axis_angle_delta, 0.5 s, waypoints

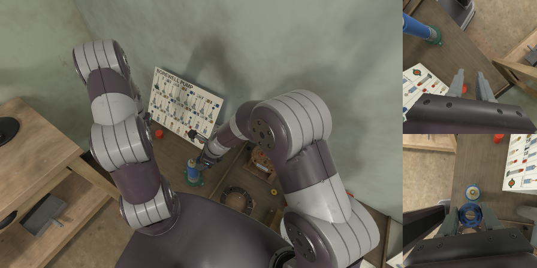R 300 163 258, -3 34 -94, 99 11 1, 51. L 307 437 248, -14 -7 -99, -42 91 -1, 29. Base. Head 24 56. Camera 7 32 925, 51 23 -83, 41 -91 0

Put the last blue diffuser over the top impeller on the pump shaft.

right position: 0.7 4.0 -0.4; rotation: -0.15 0.09 0.98 0.5; gripper: 4.7
base: 0.0 0.0 0.0
